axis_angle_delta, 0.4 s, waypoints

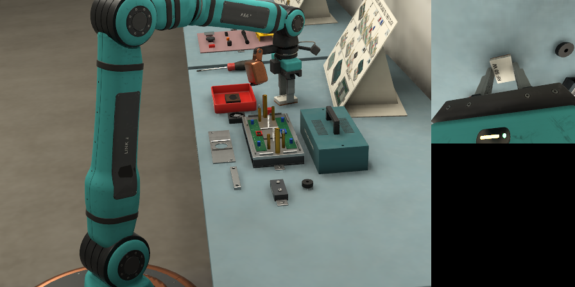R 672 194 20, 0 0 -100, -11 -99 0, 41. Base. Camera -269 -1447 782, 36 83 -43, 91 -42 -5

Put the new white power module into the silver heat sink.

position: -0.1 -0.2 1.7; gripper: 3.1
base: 0.0 -0.1 0.0
